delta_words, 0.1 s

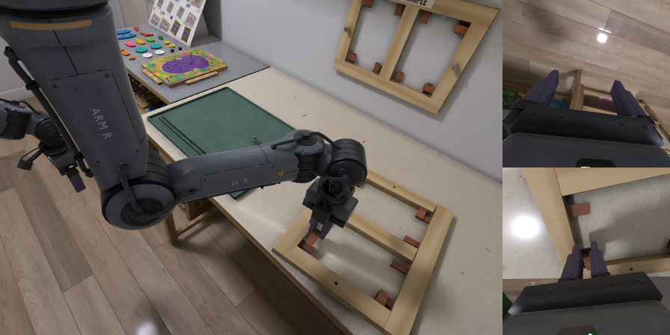R 188 551 376, 0 100 0, 79 0 -62, 18. L -537 701 637, 0 100 0, -75 0 66, 94. Base. Camera 1395, 4 69 72, 100 -6 0

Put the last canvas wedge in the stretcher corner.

R right 1 down 8 near 1 cw 1 close 1 L left 1 B500500500
